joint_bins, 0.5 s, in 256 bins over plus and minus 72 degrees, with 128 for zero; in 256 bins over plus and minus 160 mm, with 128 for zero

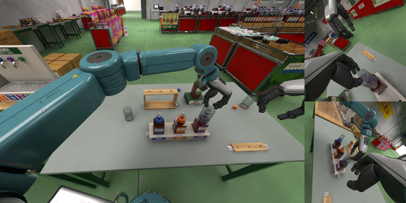R joints 125 79 -99 112 115 -70 -22, 437 -311 1093, 0 0 -100, 58 82 0, 30, tips 15 24 124, 24 69 126, 6 69 126. L joints 103 -5 -89 63 104 -56 -17, 502 -168 1025, 1 0 -100, -14 99 -1, 20, tips 15 -29 124, 24 -64 125, 7 -65 125. Torso joints 282. Base. Head 12 45. Camera 158 17 1340, 70 15 -70, 21 -98 0

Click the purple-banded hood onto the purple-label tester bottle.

128 128 128 128 128 128 128 79 128 128 128 128 128 128 128 128 128 125 128 127 128 126 130 128 58 128 128 128 128 128 128 128 128 128 128 128 128 128 128 128
